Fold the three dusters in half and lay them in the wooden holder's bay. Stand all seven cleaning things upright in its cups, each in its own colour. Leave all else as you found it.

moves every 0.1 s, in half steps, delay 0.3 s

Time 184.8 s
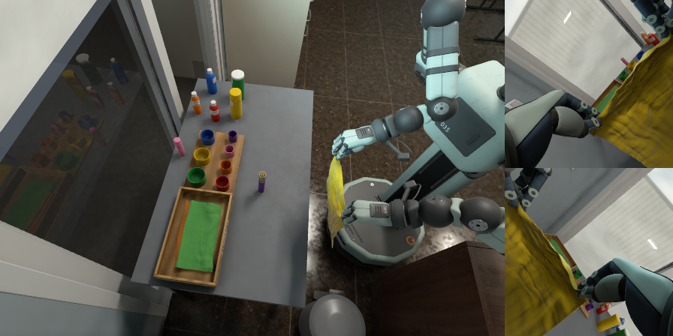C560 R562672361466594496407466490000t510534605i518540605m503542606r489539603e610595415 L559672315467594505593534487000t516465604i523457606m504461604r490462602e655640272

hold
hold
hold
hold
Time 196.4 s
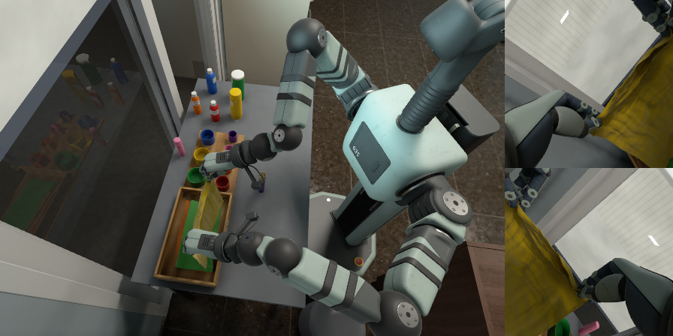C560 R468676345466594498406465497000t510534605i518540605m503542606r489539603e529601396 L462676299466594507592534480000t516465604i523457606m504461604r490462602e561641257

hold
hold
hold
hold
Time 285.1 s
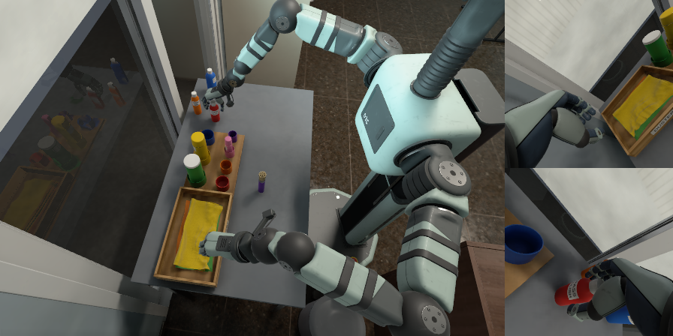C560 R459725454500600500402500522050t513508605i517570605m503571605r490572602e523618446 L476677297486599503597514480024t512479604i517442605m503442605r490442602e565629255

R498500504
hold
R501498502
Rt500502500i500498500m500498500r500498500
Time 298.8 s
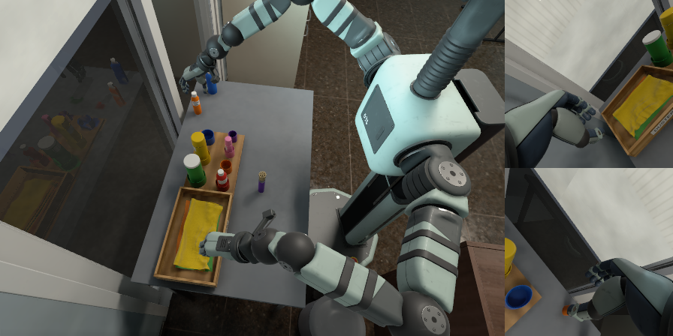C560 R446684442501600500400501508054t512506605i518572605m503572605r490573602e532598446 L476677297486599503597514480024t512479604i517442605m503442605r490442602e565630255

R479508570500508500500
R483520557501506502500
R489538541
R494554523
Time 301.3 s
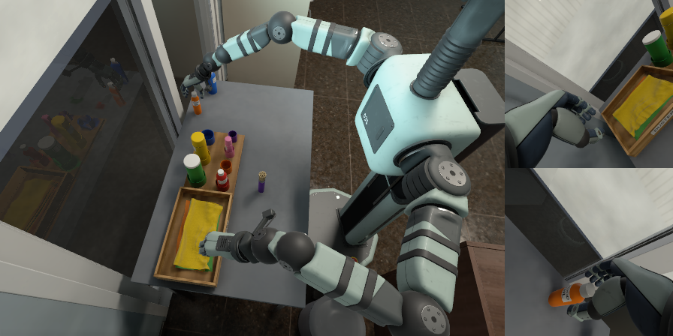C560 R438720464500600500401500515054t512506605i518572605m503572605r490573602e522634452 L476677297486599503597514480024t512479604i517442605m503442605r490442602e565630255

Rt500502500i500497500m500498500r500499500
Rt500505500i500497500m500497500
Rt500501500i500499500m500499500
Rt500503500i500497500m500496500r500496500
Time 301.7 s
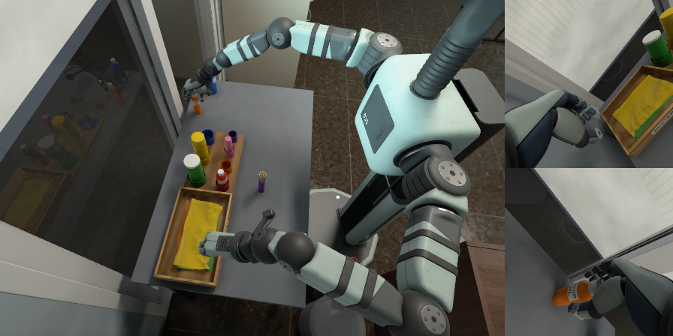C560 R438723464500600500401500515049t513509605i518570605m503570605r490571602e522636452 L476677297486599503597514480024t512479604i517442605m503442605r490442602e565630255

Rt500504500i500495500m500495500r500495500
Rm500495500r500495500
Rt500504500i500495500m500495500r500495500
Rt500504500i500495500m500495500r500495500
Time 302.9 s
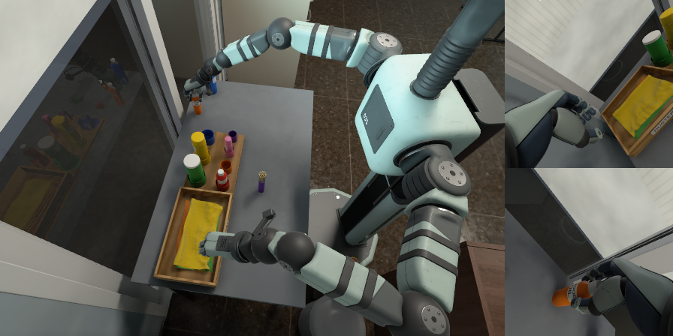C560 R438723464500600500401500515028t513517605i518558605m503558606r490554602e522636452 L476677297486599503597514480024t512479604i517442605m503442605r490442602e565630255

Ri499489497
Rt501511498i499492498m501494498
Rm500494498
hold
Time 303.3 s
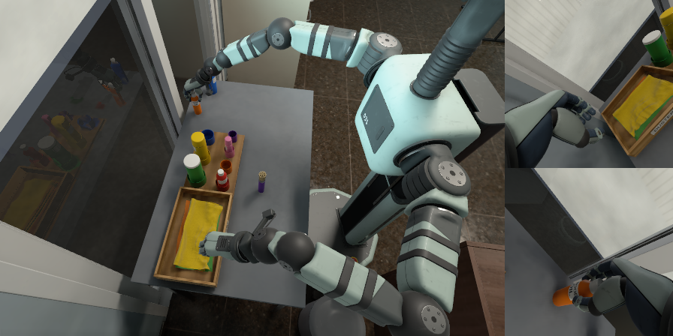C560 R438723464500600500401500515026t513520604i518558605m503559606r490553602e522636452 L476677297486599503597514480024t512479604i517442605m503442605r490442602e565630255

hold
R503486501
R503472501
R503452501
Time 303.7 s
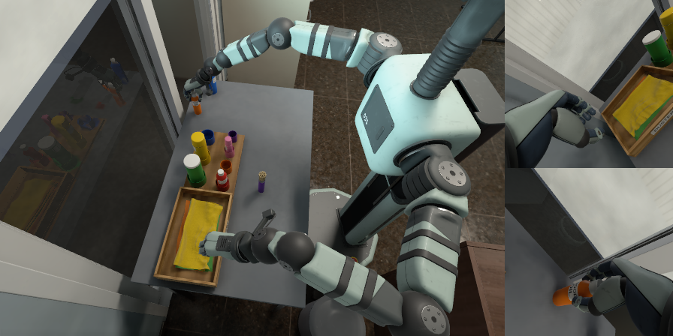C560 R438723464500600500401500515026t513519605i518558605m503558605r490553602e522636452 L476677297486599503597514480024t512479604i517442605m503442605r490442602e565630255

R504438499
R504426499t501514496i500492498
R504422499t501516496i500491498
R504420499t501518495i499490497m501493498
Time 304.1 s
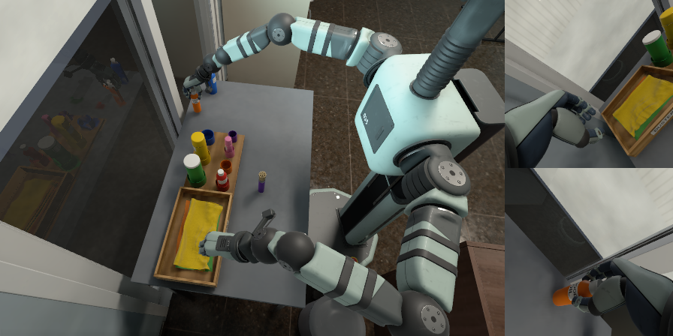C560 R437716464500600500401500515026t513519605i518558605m503558605r490553602e523628453 L476677297486599503597514480024t512479604i517442605m503442605r490442602e565630255

R504424499
R509432492
R515440483499500498500m500493498e516458502
R525452473
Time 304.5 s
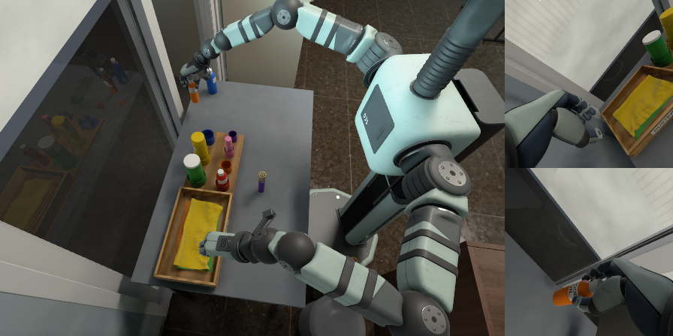C560 R438700464500600500401500515026t513520604i518558605m503558605r490553602e526615453 L476677297486599503597514480024t512479604i517442605m503442605r490442602e565630255

R532464466500498500500
R539476454500496500500
R545486445500494500500
R547492441
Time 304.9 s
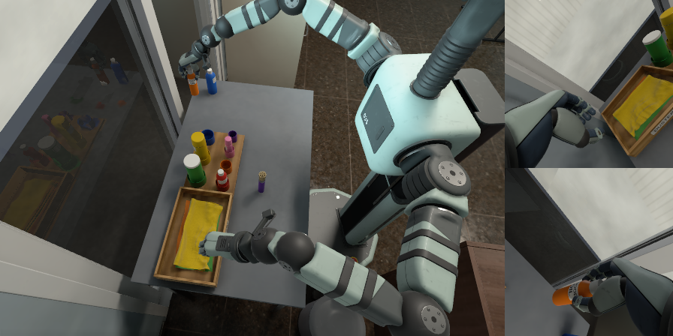C560 R441688460501600500401501515026t513520604i517558605m503558606r490553602e530604454 L476677297486599503597514480024t512479604i517442605m503442605r490442602e565629255

R551494439500496500500
R551496439500494500500
R551496439
R549496440497496499500
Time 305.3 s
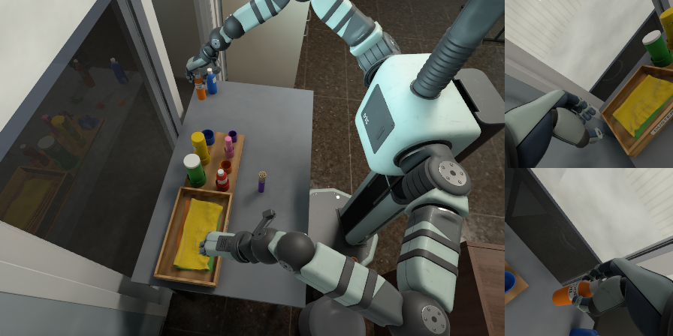C560 R451686448500600500401500511026t513520604i517558605m503558606r490553602e535595451 L476677297486599503597514480024t512479604i517442605m503442605r490442602e565629255

R551494439497496499500
R549494440500496500500
R549494440500494500500
R545496438500494500500t500517496
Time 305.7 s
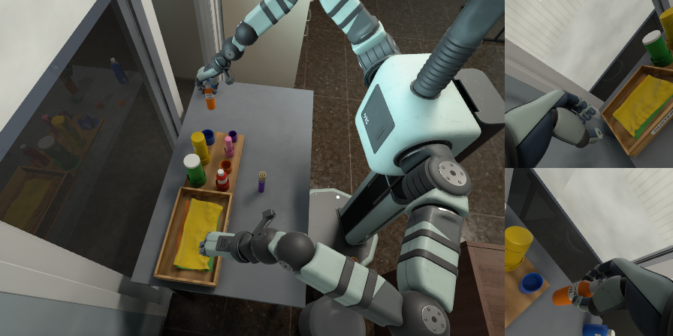C560 R461685435500600500400500508026t513520604i517558605m503558606r490553602e539589448 L476677297486599503597514480024t512479604i517442605m503442605r490442602e565629255

R538498435500496500500
R528500435500494500500
R521500430500492500500
R512502429499492498500
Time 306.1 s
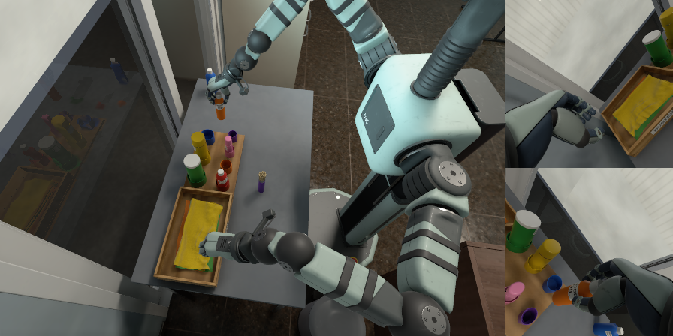C560 R471684422500600500400500504026t513520604i517558605m503558606r490553602e541584442 L476677297486599503597514480024t512479604i517442605m503442605r490442602e565629255

R506504426500492500500
R499504428500490500500
R498506426500490500500
R498514436498492501500
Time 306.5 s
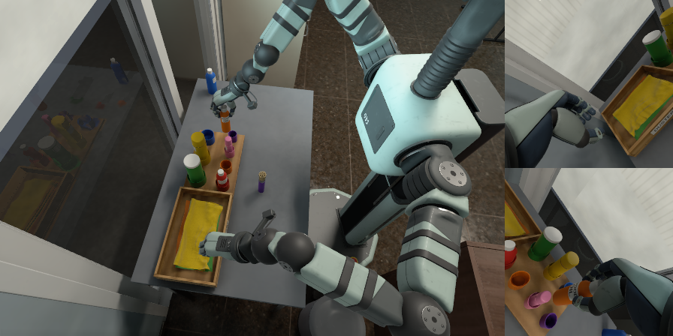C560 R475685407500600500400500499026t512520605i517558605m503558606r490553602e539584432 L476677297486599503597514480024t512479604i517442605m503442605r490442602e565629255

R498526448498492501500
R498540465
R500552478
R503560493
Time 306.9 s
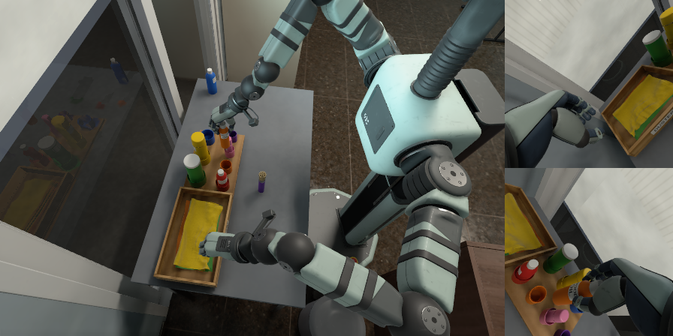C560 R475688392500600500400500492026t512520605i517558605m503558606r490553602e536587423 L476677297486599503597514480024t512479604i517442605m503442605r490442602e565629255

R503560501501500502500
R502548503
R502532503
R502514503
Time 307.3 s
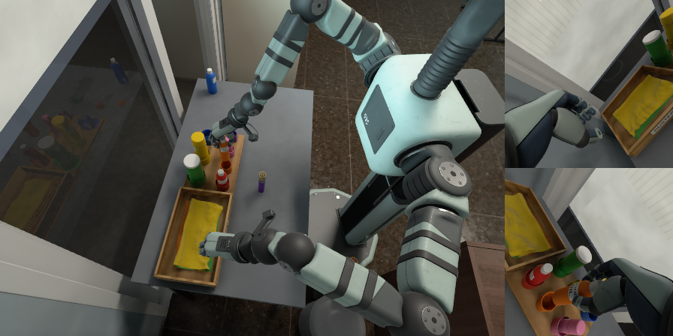C560 R474700387500600500400500491026t512520605i517558605m503558606r490553602e530596418 L476677297486599503597514480024t512479604i517442605m503442605r490442602e565629255

hold
hold
hold
hold
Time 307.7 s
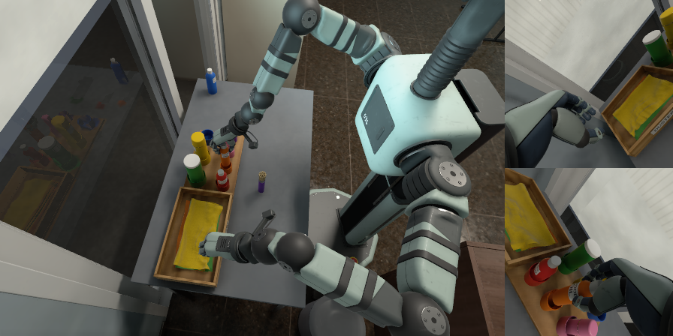C560 R474706387500600500400500491026t512520605i517558605m503558606r490553602e528599417 L476677297486599503597514480024t512479604i517442605m503442605r490442602e565629255

hold
hold
R502498503
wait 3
R502500503
R502504503
R502506503
R504508502
R504510502
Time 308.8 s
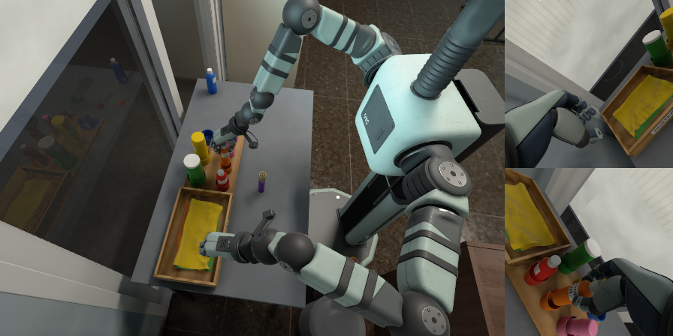C560 R474706388500600500400500491026t512520605i517558605m503558606r490553602e528599418 L476677297486599503597514480024t512479604i517442605m503442605r490442602e565629255

R502510503
R501508502
R503508501
R503510501
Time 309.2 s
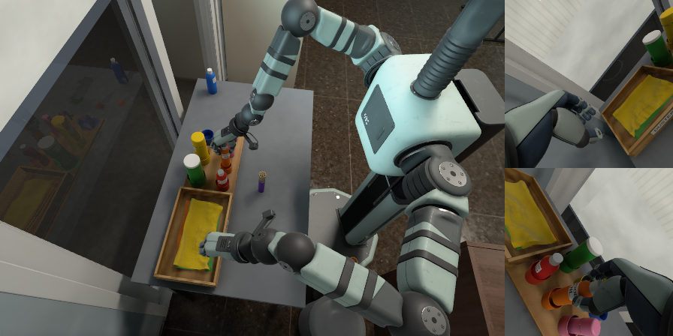C560 R475708388500600500400500491026t512520605i517558605m503558606r490553602e527601417 L476677297486599503597514480024t512479604i517442605m503442605r490442602e565629255

R502510503
R502510503
R501508502
R501508502
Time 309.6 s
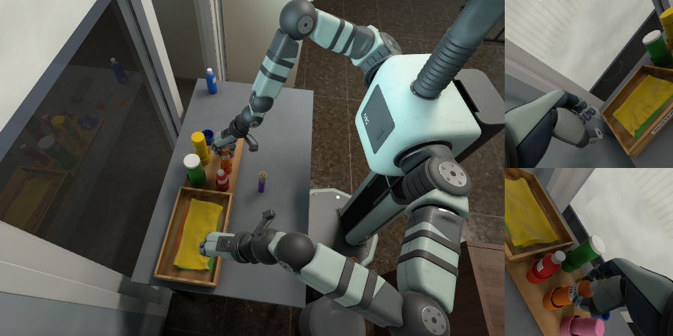C560 R475711388500600500400500491026t512520605i517558605m503558606r490553602e526603417 L476677297486599503597514480024t512479604i517442605m503442605r490442602e565629255

R504510502
R504510502
R501508502
R501508502
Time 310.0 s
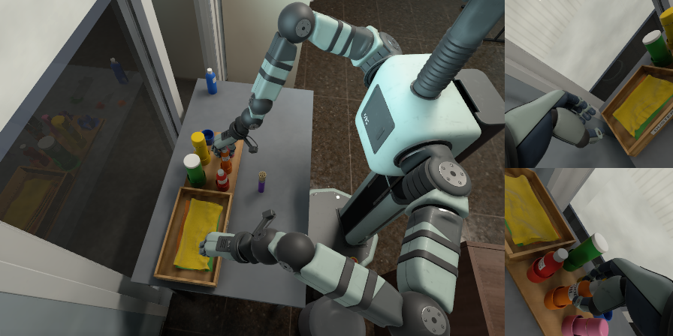C560 R475713388500600500400500491026t512520605i517558605m503558606r490553602e525605416 L476677297486599503597514480024t512479604i517442605m503442605r490442602e565629255

R502510503
R502510503
R501510502
R503508501
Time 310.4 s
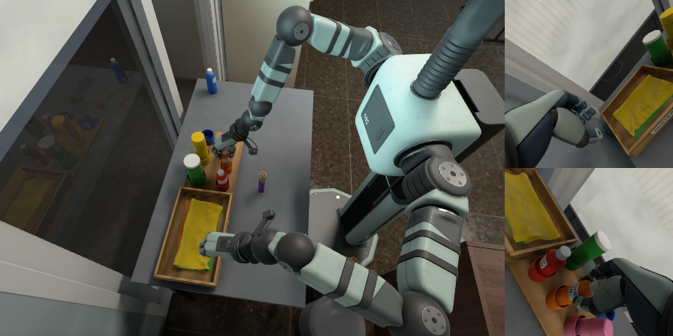C560 R475715388500600500400500491026t512520605i517558605m503558606r490553602e525607416 L476677297486599503597514480024t512479604i517442605m503442605r490442602e565629255

R504506502
R502504503
R502504503
R501504502
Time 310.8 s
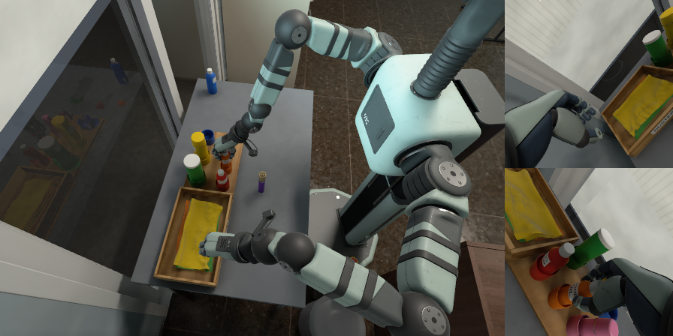C560 R475718388500600500400500491026t512520605i517558605m503558606r490553602e524608416 L476677297486599503597514480024t512479604i517442605m503442605r490442602e565629255

R501502502
R503502501
R504504502
R502498503
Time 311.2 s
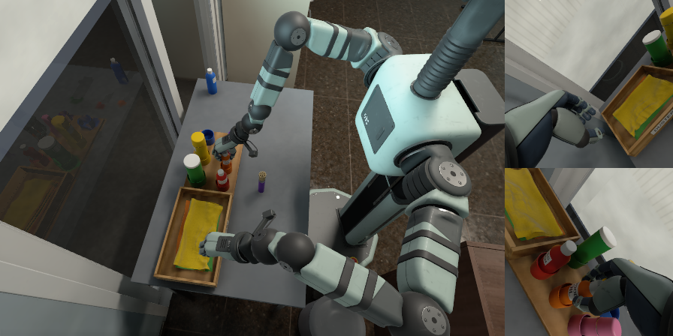C560 R474719388500600500400500491026t512520605i517558605m503558606r490553602e524609416 L476677297486599503597514480024t512479604i517442605m503442605r490442602e565629255

hold
hold
hold
Ri500491498m501492497
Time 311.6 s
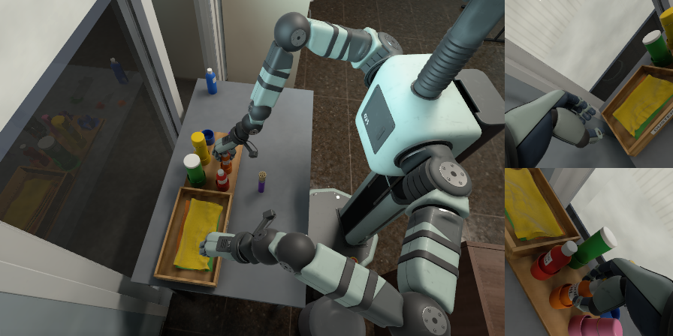C560 R475719388500600500400500491026t512520605i517557605m503558606r490553602e524609416 L476677297486599503597514480024t512479604i517442605m503442605r490442602e565629255

hold
Rt501515496i500492498m501493497
Rt500506499i500497499m500497499
Rt500499500i499500500m499500500
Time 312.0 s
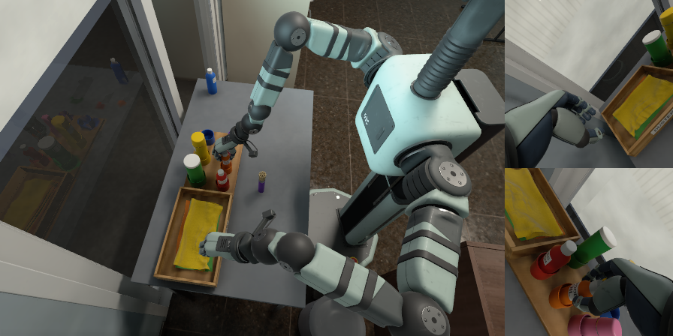C560 R475719388500600500400500491026t512520605i518558605m503558605r490553602e524609416 L476677297486599503597514480024t512479604i517442605m503442605r490442602e565629255

Ri499501500m500501500r500501500
Rm500501500r500502500
Rt500500499i500501500m500501500r500502500
Rt500498500i500502500m500502500r500503500
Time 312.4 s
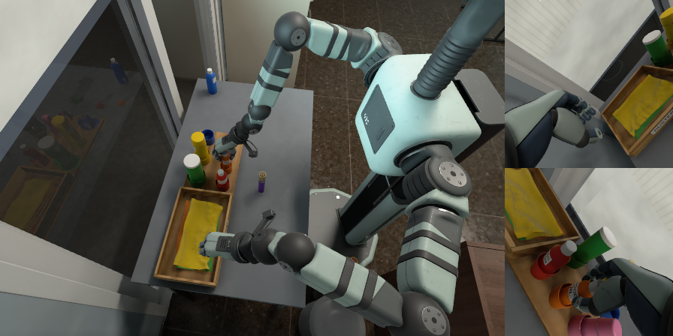C560 R475719388500600500400500491029t512518605i517559605m503559605r490553602e524609416 L476677297486599503597514480024t512479604i517442605m503442605r490442602e565629255

Rt500494500i500506500m500506500r500507500
Rt500492500i500509500m500508500r500512500
Rt500495500i500506500m500506500
Rr500507500
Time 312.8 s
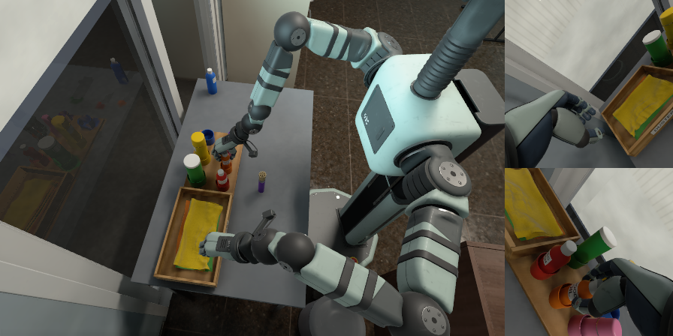C560 R475719388500600500400500491034t512515605i517562605m503562606r490557602e524609416 L476677297486599503597514480024t512479604i517442605m503442605r490442602e565629255

Rm501500500
hold
R503490501
R503476501
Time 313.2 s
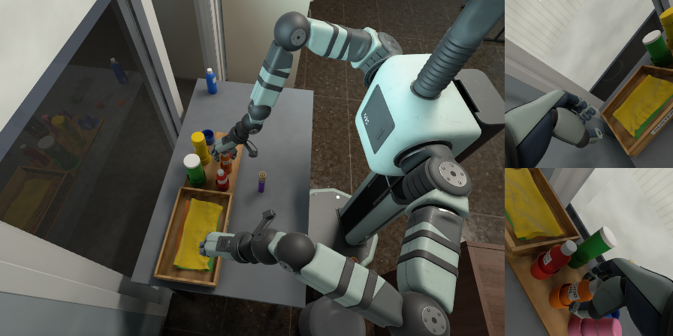C560 R475719388500600500400500491045t512510604i517568605m503568606r490568603e524609416 L476677297486599503597514480024t512479604i517442605m503442605r490442602e565629255

R502456503
R502440503i500501500m500501500r500501500
R503428501t500496500i500504500m500505500r500505500
R503420501t500493500i500508500m500508500r500508500
R502418503t500491500i500508500m500509500r500509500
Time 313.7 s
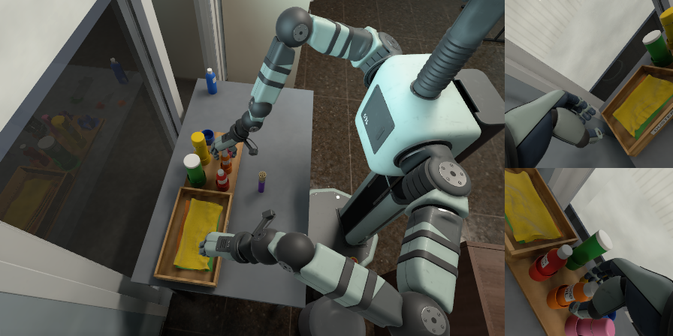C560 R475712388500600500400500491045t512510604i517568605m504568606r490568603e527603417 L476677297486599503597514480024t512479604i517442605m503442605r490442602e565629255

R500422507
R500434517
R497446528499502498500
R494462545499506498500
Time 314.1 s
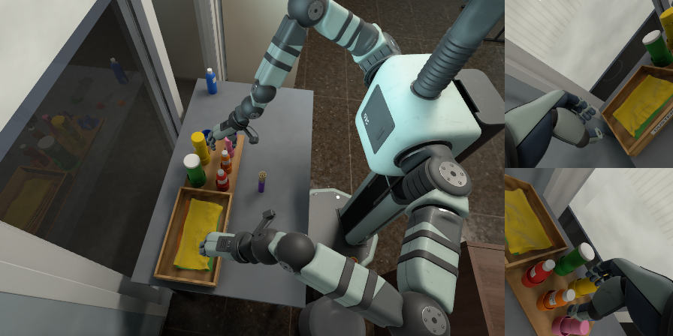C560 R475696388499600500400499491060t512503605i517576605m504576606r490577603e534591420 L476677297486599503597514480024t512479604i517442605m503442605r490442602e565629255

R490472557500508500500
R489486570500510500500
R488494576500510500500
R487500581500508500500
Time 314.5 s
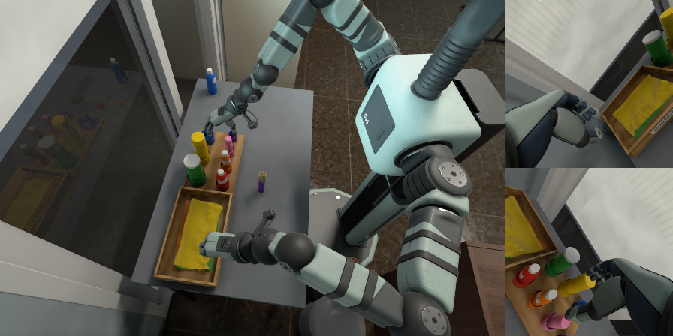C560 R473685395500600500400500493064t512501605i517577605m504578606r490578603e538585426 L476677297486599503597514480024t512479604i517442605m503442605r490442602e565629255

R487500584500510500500
R487500584500510500500
R487498584500510500500
R488498583500510500500
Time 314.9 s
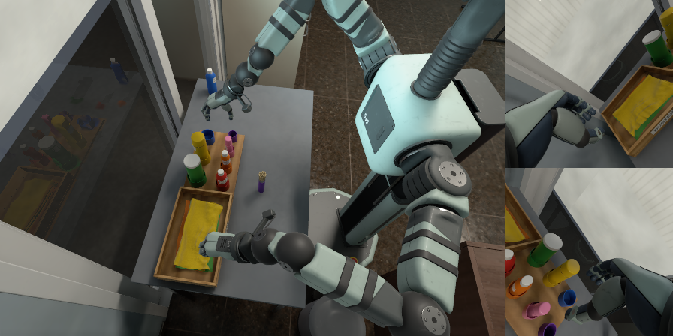C560 R470684411500600500400500500064t512501605i517577605m504578606r490578603e539585436 L476677297486599503597514480024t512479604i517442605m503442605r490442602e565629255

R489500580500510500500
R487500581501510502500
R487500581501510502500
R487500581500508500500
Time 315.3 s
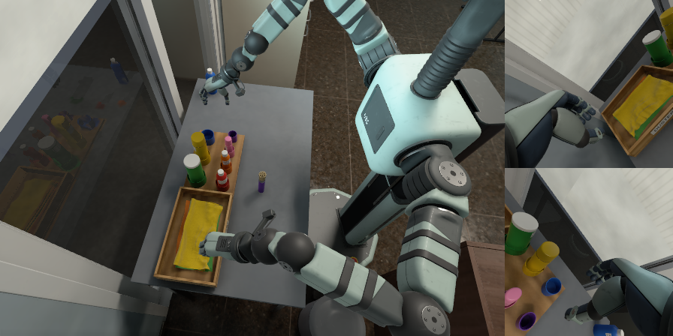C560 R466684429500600500400500508064t512501605i517577605m504578606r490578603e540587445 L476677297486599503597514480024t512479604i517442605m503442605r490442602e565629255

R487500581500508500500
R487500581500510500500
R488498583500510500500
R488498583500510500500e499524534
